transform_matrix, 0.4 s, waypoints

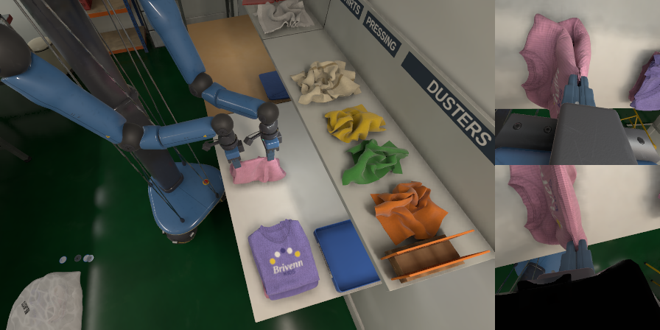R 470 92 169, 18 1 -98, 76 -64 14, 5. L 560 202 168, 16 -9 -98, 76 -63 18, 4. Base. Camera 825 -271 1002, -33 40 -86, 80 60 -3
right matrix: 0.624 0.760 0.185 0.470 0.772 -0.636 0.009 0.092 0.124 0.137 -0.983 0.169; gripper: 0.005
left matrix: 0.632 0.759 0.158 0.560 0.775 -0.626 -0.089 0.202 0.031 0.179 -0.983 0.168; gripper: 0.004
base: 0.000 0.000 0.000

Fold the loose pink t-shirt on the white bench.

right matrix: 0.624 0.760 0.184 0.471 0.772 -0.636 0.009 0.090 0.124 0.136 -0.983 0.167; gripper: 0.000
left matrix: 0.632 0.758 0.160 0.562 0.774 -0.628 -0.082 0.200 0.038 0.176 -0.984 0.165; gripper: 0.005
